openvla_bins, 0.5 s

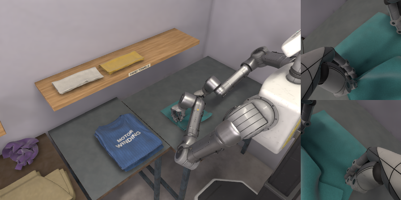R 332 47 1597, 18 84 52, -68 -28 68, 0, tips 19 53 132, 25 61 136, 6 53 134, -11 55 131. L 193 127 1511, 14 85 51, 55 36 -75, 0, tips 18 -44 133, 25 -59 135, 6 -60 134, -12 -56 132. Base. Camera 1139, 0 -74 -67

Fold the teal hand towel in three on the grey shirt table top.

128 123 125 129 127 130 4 125 107 135 130 138 132 129 135 130 128 132 128 130 121 117 133 125 131 0 128 128 128 128 128 128 128 128 128 128 128 128 128 128 128
